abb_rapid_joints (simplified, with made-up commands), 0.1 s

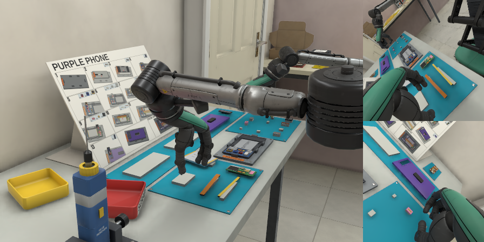R joints 61 53 -54 95 57 -62 22, 599 -241 894, 0 0 -100, 97 25 0, 7, tips 18 31 106, 18 63 108, 6 43 74, -10 40 66, -21 39 60. L joints 87 49 -79 59 120 -91 -93, 550 298 925, 0 0 -100, 21 98 0, 49, tips 15 -15 124, 23 -79 125, 6 -79 125, -10 -40 66, -22 -39 60. Torso joints 242. Base. Camera 216 945 1263, 46 -83 -31, -87 -49 1
T_ROB_R: MoveAbsJ [61.0,53.1,-53.9,94.7,56.7,-61.9,21.6], v10, fine, tool0;
T_ROB_R: g_MoveTo 7.3;
T_ROB_R: Set_thumb [17.6,30.7,106.1];
T_ROB_R: Set_index [17.9,63.0,107.9];
T_ROB_R: Set_middle [6.1,43.1,74.2];
T_ROB_R: Set_ring [-10.1,40.4,66.1];
T_ROB_R: Set_little [-21.5,39.0,59.6];
T_ROB_L: MoveAbsJ [87.1,49.0,-79.1,59.1,119.6,-90.9,-92.7], v10, fine, tool0;
T_ROB_L: g_MoveTo 49.0;
T_ROB_L: Set_thumb [15.1,-14.6,123.9];
T_ROB_L: Set_index [23.5,-78.7,125.3];
T_ROB_L: Set_middle [6.0,-78.5,124.9];
T_ROB_L: Set_ring [-9.8,-40.2,66.1];
T_ROB_L: Set_little [-21.7,-39.2,60.0];
Set_torso [242.2];
Set_base [0.0,0.0,0.0];

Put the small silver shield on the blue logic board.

T_ROB_R: MoveAbsJ [60.0,53.1,-53.6,93.8,50.8,-63.2,30.9], v150, fine, tool0;
T_ROB_R: Set_thumb [17.8,30.4,106.8];
T_ROB_R: Set_index [17.7,63.1,108.0];
T_ROB_R: Set_middle [6.1,43.1,74.3];
T_ROB_R: Set_ring [-9.6,40.5,65.6];
T_ROB_R: Set_little [-21.3,39.0,59.6];
T_ROB_L: g_MoveTo 49.4;
T_ROB_L: Set_thumb [15.3,-14.4,123.9];
T_ROB_L: Set_index [23.5,-79.3,125.3];
T_ROB_L: Set_middle [5.9,-78.6,124.8];
T_ROB_L: Set_ring [-9.8,-40.2,65.7];
T_ROB_L: Set_little [-21.0,-39.1,59.9];
